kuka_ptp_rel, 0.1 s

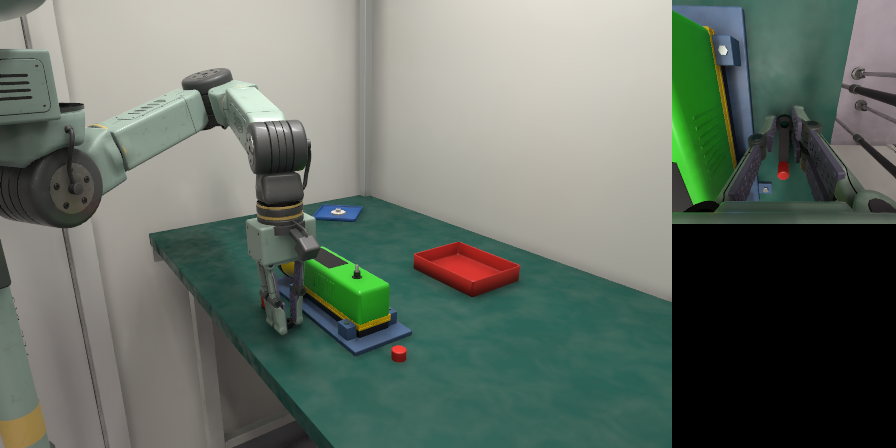R joints -17 105 86 137 77 82 -13, 422 -262 24, 0 0 -100, -96 29 -1, 19. Torso joints 600. Base. Camera -29 -739 376, 73 61 -31, 64 -77 -2

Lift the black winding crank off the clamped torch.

PTP_REL {A1 -0.02, A2 -0.06, A3 0.18, A4 0.00, A5 0.16, A6 -0.08, A7 0.02}
GRIP(34.6)
